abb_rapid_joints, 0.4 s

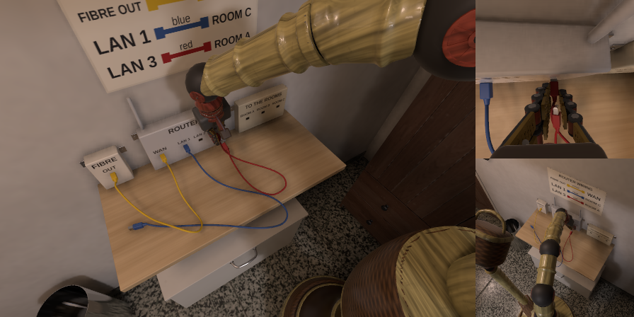R joints -45 18 57 50 -23 46 39, 592 449 79, 33 -7 -94, 32 -93 18, 14. Torso joints 330. Camera 56 468 624, 62 -9 -78, -17 -99 -1
MoveAbsJ [-44.7,18.2,56.5,49.9,-22.9,46.4,38.7], vmax, fine, tool0;
g_MoveTo 13.8;
Set_torso [330.1];

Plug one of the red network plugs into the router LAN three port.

MoveAbsJ [-44.2,20.6,55.2,47.9,-23.1,46.7,38.2], vmax, fine, tool0;
g_MoveTo 0.0;
